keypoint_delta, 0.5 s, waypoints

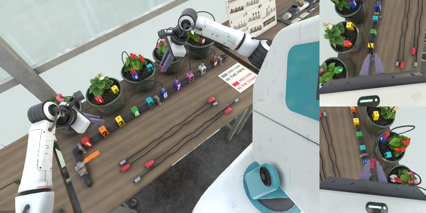R -52 595 625, -43 90 5, -22 -16 96, 17. L -331 616 360, 16 90 40, 79 13 -60, 13. Base. Camera 813, -10 83 55, 99 12 0

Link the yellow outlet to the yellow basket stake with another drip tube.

R415485466428450520443457489 L498528524522450570539454549 B500500500
